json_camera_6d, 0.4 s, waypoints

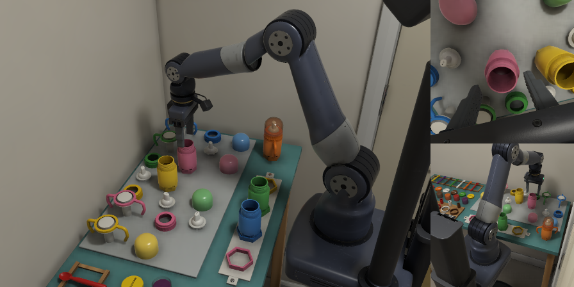R -89 -20 1331, 1 82 58, -33 55 -77, 61. Base. Camera 883, -1 -82 -58
{"arm": {"position": [-0.089, -0.020, 1.331], "rotation": [0.944, 0.182, -0.275, -0.330, 0.549, -0.768], "gripper": 0.061}, "base": [0.000, 0.000, 0.000]}

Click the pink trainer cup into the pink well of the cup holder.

{"arm": {"position": [-0.088, 0.007, 1.349], "rotation": [0.944, 0.182, -0.275, -0.330, 0.549, -0.768], "gripper": 0.061}, "base": [0.000, 0.000, 0.000]}
